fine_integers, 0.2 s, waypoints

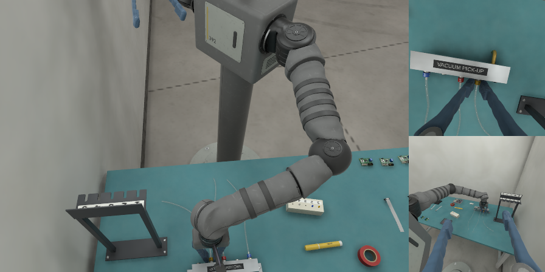R 326 -40 530, 31 86 -40, 95 -28 13, 124. L 586 433 39, 7 9 -99, 78 -63 0, 12. Camera 747 589 977, -40 -44 -81, -72 69 -1
32635,-3974,53031,-17362,-14161,-12613,12400,58572,43287,3875,-27862,-13331,-1615,1231

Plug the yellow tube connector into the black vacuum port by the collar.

32605,-4004,53044,-17361,-14157,-12618,12400,58370,43079,3879,-27895,-13345,-1494,2244
